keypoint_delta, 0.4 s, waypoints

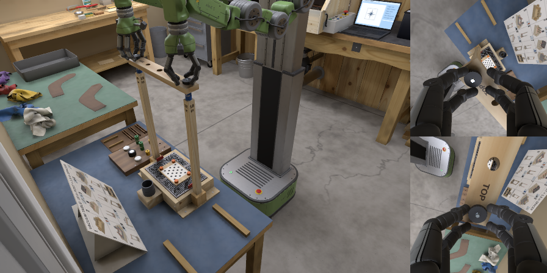R -307 401 1105, 0 100 0, -50 0 -87, 28, tips 18 -22 147, 18 22 147, -18 21 147, -18 -22 146. L -94 399 859, -1 100 0, -100 -1 -8, 30, tips 19 21 146, 18 -25 148, -18 -8 140, -18 21 147. Base. Camera 1663, -4 60 80, 100 6 0

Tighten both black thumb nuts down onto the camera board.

R500500499498499495503499503t500501500i500501500m500500500r500501500 L502504498506499499496499500t500500500i500504499m500484507r500501500 B500500501
